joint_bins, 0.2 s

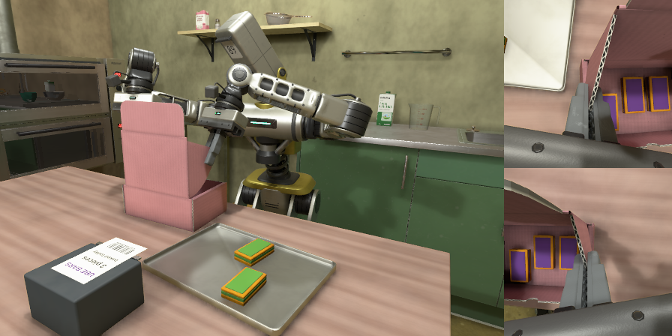R joints 108 37 -80 85 -89 97 37, 533 -173 1033, 31 6 -95, 20 -98 0, 2. L joints 101 25 -77 93 -103 89 52, 531 48 1011, 49 -14 -86, -28 -96 0, 3. Torso joints 289. Base. Camera 1175 454 1201, -88 -40 -27, -42 91 1

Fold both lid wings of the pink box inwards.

130 125 125 135 121 130 164 10 131 118 123 129 119 136 162 11 128 128 128 128
